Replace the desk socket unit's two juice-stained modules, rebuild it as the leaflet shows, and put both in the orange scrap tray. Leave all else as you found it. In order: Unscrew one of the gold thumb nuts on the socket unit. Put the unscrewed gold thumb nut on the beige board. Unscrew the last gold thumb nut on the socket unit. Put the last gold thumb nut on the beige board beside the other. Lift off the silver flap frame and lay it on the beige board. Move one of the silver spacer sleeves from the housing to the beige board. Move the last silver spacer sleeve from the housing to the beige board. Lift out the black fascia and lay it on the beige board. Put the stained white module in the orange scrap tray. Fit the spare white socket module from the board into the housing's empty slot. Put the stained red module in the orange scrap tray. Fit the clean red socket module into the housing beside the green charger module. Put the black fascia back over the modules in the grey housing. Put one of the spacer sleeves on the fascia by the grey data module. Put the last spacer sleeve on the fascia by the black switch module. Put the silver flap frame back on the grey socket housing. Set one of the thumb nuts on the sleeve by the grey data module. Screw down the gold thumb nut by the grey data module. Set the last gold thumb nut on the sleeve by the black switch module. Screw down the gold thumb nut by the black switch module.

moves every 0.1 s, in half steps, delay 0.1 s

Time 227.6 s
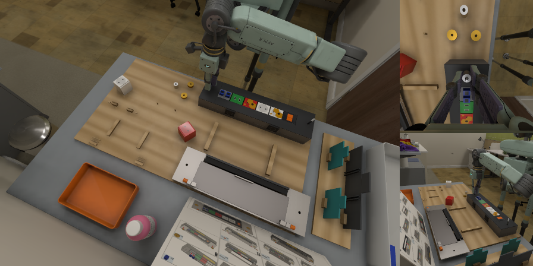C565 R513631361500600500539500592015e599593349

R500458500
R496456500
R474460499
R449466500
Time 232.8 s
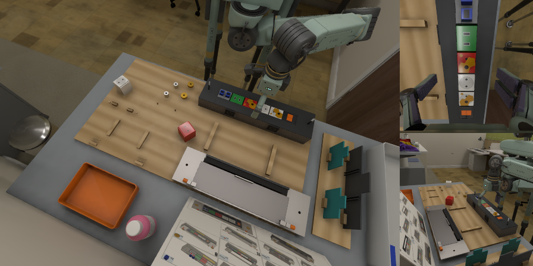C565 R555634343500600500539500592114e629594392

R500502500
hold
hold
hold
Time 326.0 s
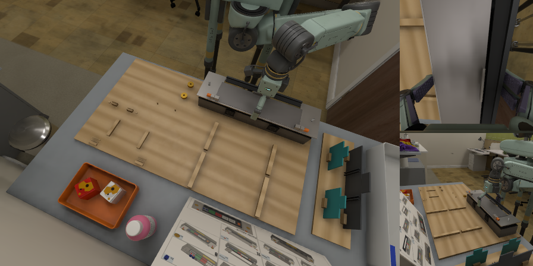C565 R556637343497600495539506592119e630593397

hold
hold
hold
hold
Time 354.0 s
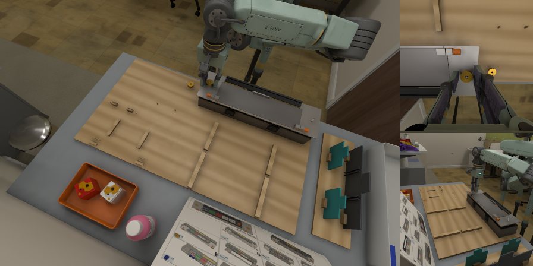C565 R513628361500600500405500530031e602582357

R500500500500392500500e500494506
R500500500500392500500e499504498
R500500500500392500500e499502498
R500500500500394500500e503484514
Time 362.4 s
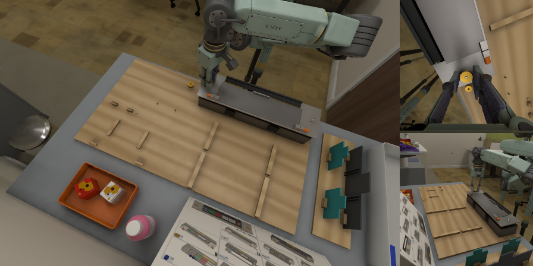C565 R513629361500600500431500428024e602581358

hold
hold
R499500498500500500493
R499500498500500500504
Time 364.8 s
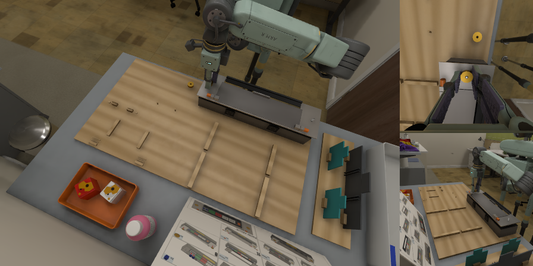C565 R513629361500600500542500591023e600591350

R500500500499610498500e499502496
R500500500499612498500e498504494
R502500499500608500500e497506497
R502500499500610500500e499498503
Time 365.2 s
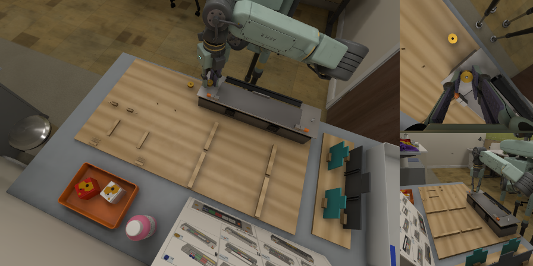C565 R513629361500600500597500524023e599592350

R502500499500610500500e498500501
R502500499500610500500e500494504
R502500499500612500500e500500500
R502500499500610500500e500500500
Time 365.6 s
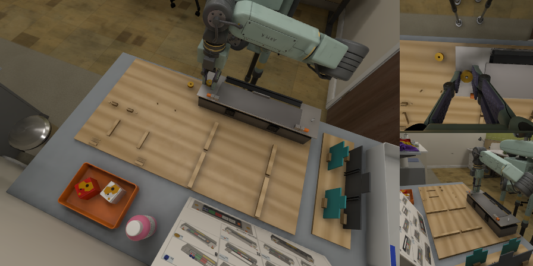C565 R513629361500600501590501456023e600592350

R502500499497610499500e497502497
R502498499497608499500e488524481
R499498498500582500500
R497498499500554500500
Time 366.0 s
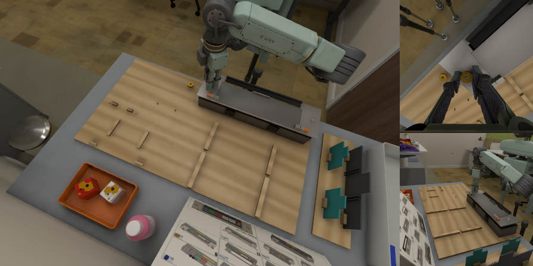C565 R513629361500600500535500406023e599594348

R500500500500498500500
hold
hold
hold
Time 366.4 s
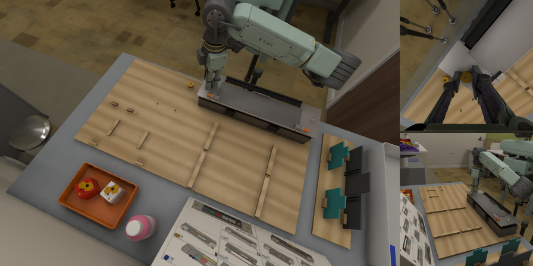C565 R513629361500600500530500405023e598597346

hold
R500500500500498500511
hold
hold
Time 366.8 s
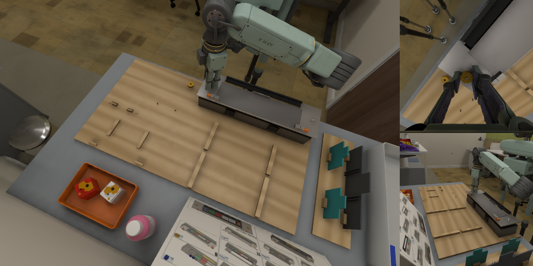C565 R513629361500600500530500405025e598597346

hold
hold
hold
R500482500
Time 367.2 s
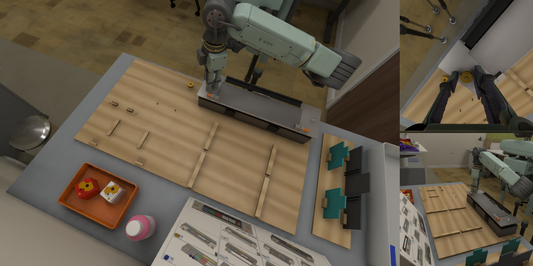C565 R513629361500600500531500405034e598597346

R498468501500496500500
R495470504500478500503e499462515
R491480505500458500500e506450526
R488482509500440500500e506440532
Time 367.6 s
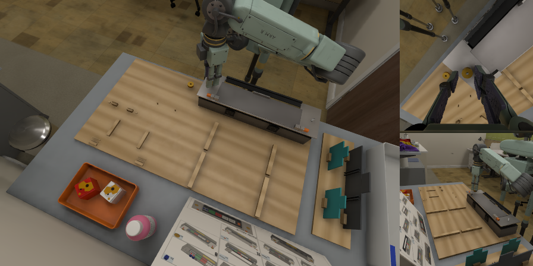C565 R513624362500600500540500409036e597593347

R485484512500430500500e501436536
R482488513500428500500e496438536
R478490515500426500500e485464512
R477492517501426502500e477488490
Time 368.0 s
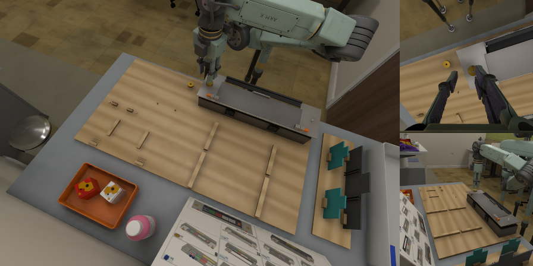C565 R509621364501600500579499439037e597580355

R477496517501426502500e477496483
R479500517500426500500e473500480
R479504517500428500500e468510472
R478506515500428500500e473504478
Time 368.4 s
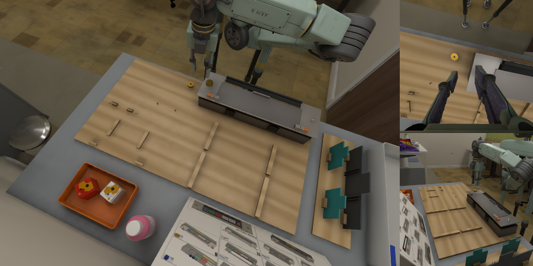C565 R504620368501600500599499488037e592577352

R479508517500426500500e474500482
R480510516500426500500e474504482
R482512513501426502500e477506483
R485518510501426502500e475516480
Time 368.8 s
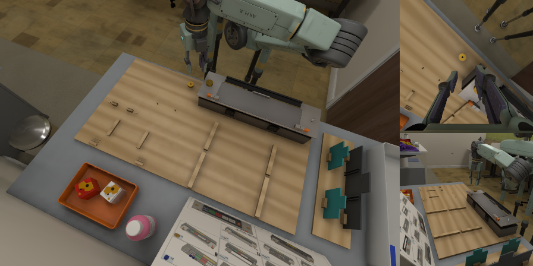C565 R500622371501600500592499540037e586578348

R488520509500426500500e483512483
R490524508500426500500e486512486
R494526507500428500500e491512488
R495528504500428500500e495512491
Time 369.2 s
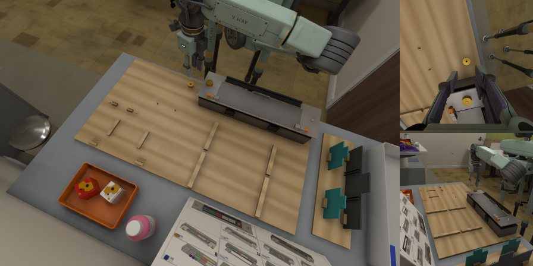C565 R498627373500600500558500581037e582580344

R494528502500426500500e494514489
R495526504500426500500e491516488
R495528504498426501500e493516488
R495528504498426501500e493516488
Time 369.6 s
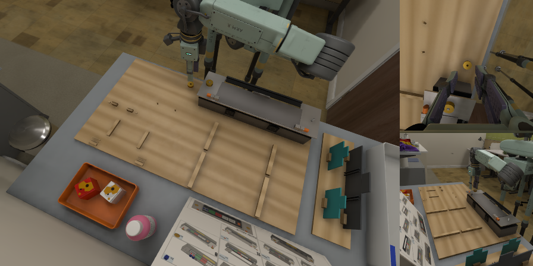C565 R497633373500600500509500600037e580583342

R495528504500430500500e496506495
R497522503500440500500e495512491
R498518501500456500500e496514491
R498516501501476502500e500510496
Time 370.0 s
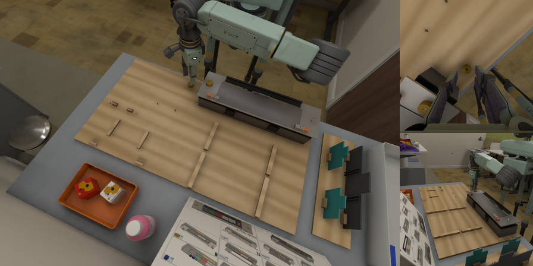C565 R496638374500600500463500593037e579585340

R500516500500490500500e502504499
R500510500
R500504500
hold
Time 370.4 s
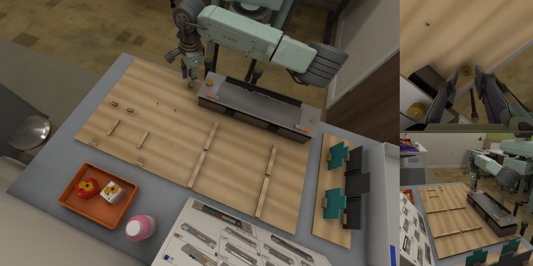C565 R496641374500600500456500590037e579587339

hold
hold
R500506500
R503514501501502502500
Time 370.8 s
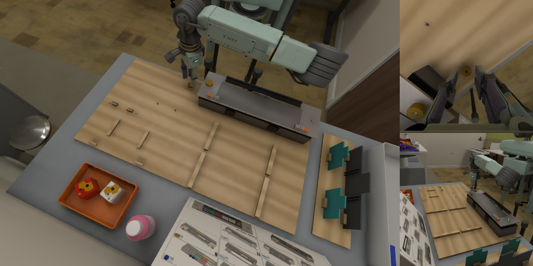C565 R496641374500600500456500590037e579587339

R503524501
R502530499
R500528500
R500518500
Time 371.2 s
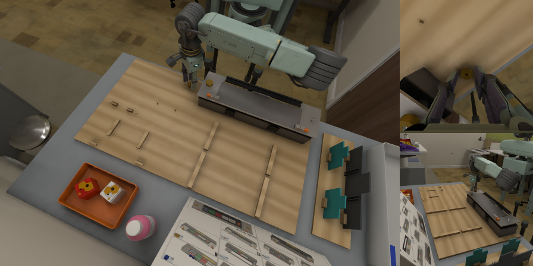C565 R496646374500600500457500590037e579589339

R500508500
hold
hold
R500500500500500500484
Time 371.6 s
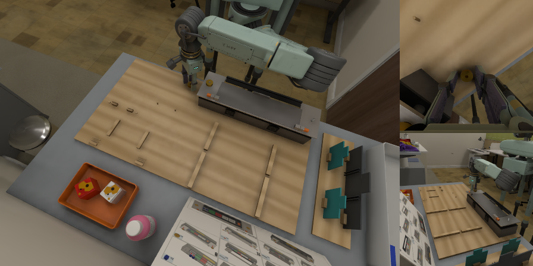C565 R496648374500600500457500590037e579590339

hold
hold
hold
hold
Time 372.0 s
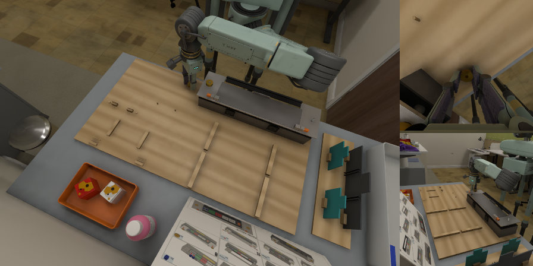C565 R496648374500600500457500590024e579590339

hold
hold
hold
R500492500
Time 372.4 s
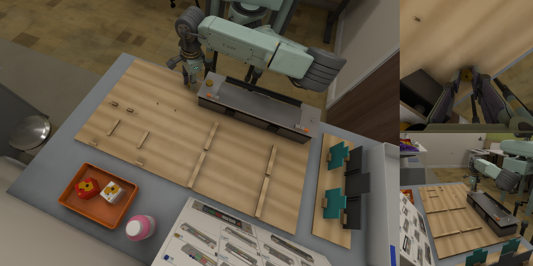C565 R496648374500600500457500590023e579590339

R500480500500498500500
R504456499500488500500
R509434496500478500500
R512414493500468500500
